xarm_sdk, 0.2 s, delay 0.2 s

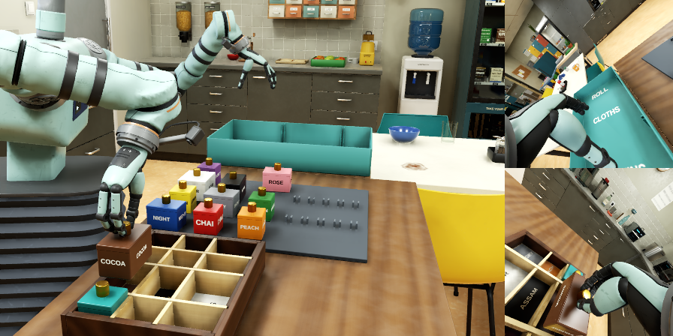R 262 -570 140, 0 1 -100, -56 -83 0, 10, tips 11 29 105, 19 52 106, 3 50 105. L 565 242 240, 0 0 -100, -100 0 0, 81, tips 13 10 103, 18 -89 104, 3 -90 105. Base. Camera 358 -1286 438, 12 95 -28, 99 -12 1
right.set_servo_cartesian([261.9, -570.1, 140.2, -179.8, 0.3, -33.8])
right.set_gripper_position(105)
right.move_thumb(11.3, 28.7, 104.8)
right.move_index(19.0, 52.3, 105.7)
right.move_middle(3.5, 50.2, 104.7)
left.set_servo_cartesian([565.1, 241.7, 240.3, 179.8, 0.1, -90.0])
left.set_gripper_position(850)
left.move_thumb(12.8, 10.3, 103.3)
left.move_index(17.8, -89.0, 104.3)
left.move_middle(3.5, -89.5, 105.3)
base.move(0.0, 0.0, 0.0)

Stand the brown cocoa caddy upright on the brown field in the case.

right.set_servo_cartesian([262.4, -570.0, 136.1, -179.9, 0.2, -33.8])
right.set_gripper_position(0)
right.move_thumb(12.5, 40.3, 101.6)
right.move_index(18.1, 45.5, 103.5)
right.move_middle(3.8, 45.6, 102.6)
left.set_servo_cartesian([564.7, 241.7, 240.5, 179.8, 0.1, -90.0])
base.move(0.1, 0.0, 0.0)
